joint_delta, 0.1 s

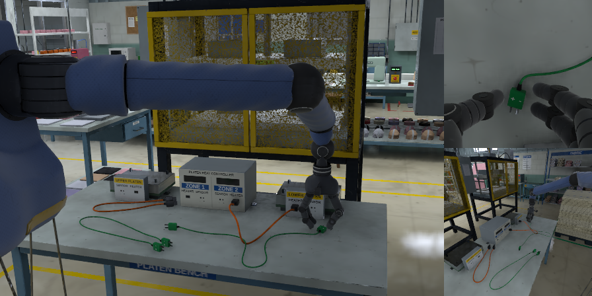R joints 88 67 -110 72 -66 5 14, 740 -758 39, 4 0 -100, 13 99 1, 38, tips 0 -31 176, 15 30 178, -15 29 178. Torso joints 825. Base. Camera -834 -929 700, 92 30 -24, 31 -95 -3

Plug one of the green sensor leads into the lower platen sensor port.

R494500503500507496515501t500500500i500500500m500500500 B500500500
